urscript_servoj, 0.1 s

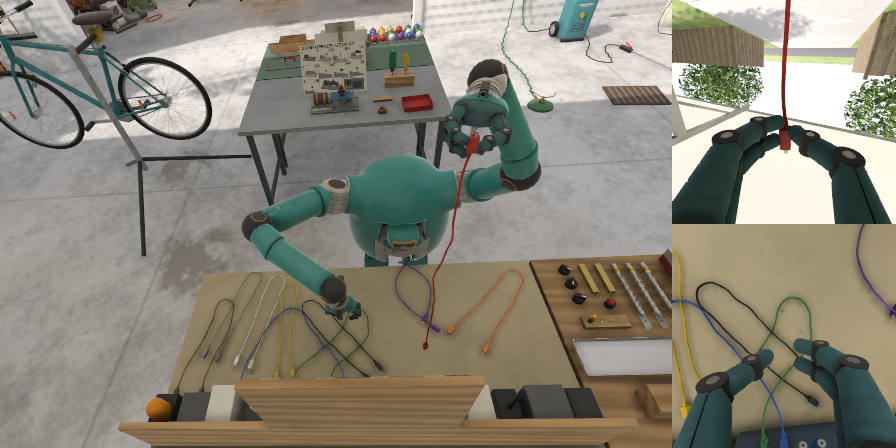R joints 117 73 -95 107 119 -84 -36, 420 -207 993, -22 6 -97, 2 100 6, 21, tips 0 -20 146, 12 18 147, -12 19 147. L joints 148 41 -35 60 51 -78 -60, 509 43 1687, 94 -35 4, 35 94 0, 5, tips 0 13 145, 12 -7 146, -12 -10 147. Torso joints 450. Base. Camera 976 -121 2038, -67 -9 -74, -2 99 -10
servoj([2.0416, 1.2716, -1.6512, 1.8606, 2.0835, -1.4629, -0.6303]) # right
rq_move(212) # right
set_thumb([0.000, -0.020, 0.146]) # right
set_index([0.012, 0.018, 0.147]) # right
set_middle([-0.012, 0.019, 0.147]) # right
servoj([2.5797, 0.7185, -0.6094, 1.0456, 0.8894, -1.3664, -1.0491]) # left
rq_move(245) # left
set_thumb([0.000, 0.013, 0.145]) # left
set_index([0.012, -0.007, 0.146]) # left
set_middle([-0.012, -0.010, 0.147]) # left
set_torso([0.450])
set_base([0.000, 0.000, 0.0000])

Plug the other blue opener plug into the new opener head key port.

rq_move(211) # right
set_middle([-0.012, 0.019, 0.146]) # right
rq_move(255) # left
set_thumb([0.000, -0.007, 0.135]) # left
set_index([0.012, 0.006, 0.139]) # left
set_middle([-0.012, 0.007, 0.139]) # left
